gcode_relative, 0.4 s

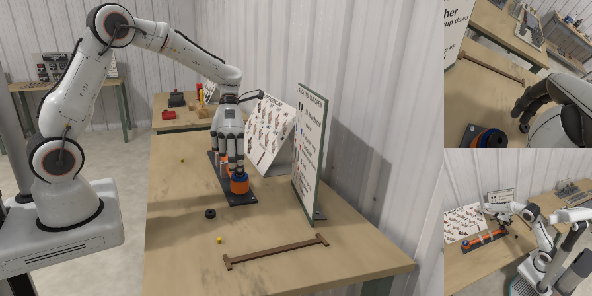R 573 -3 146, 0 0 -100, -44 -90 0, 56, tips 21 28 177, 34 106 178, 9 105 178, -14 58 89, -31 56 82. Base. Camera 201 -772 549, 36 85 -38, 92 -40 -3

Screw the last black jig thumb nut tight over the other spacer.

G91 G1 X-63.0 Y-23.0 Z-27.3 A0.0 B0.0 C10.9 S56.1
M100 (ring) 0.0 -0.2 2.8
M100 (little) 0.6 -0.3 1.1
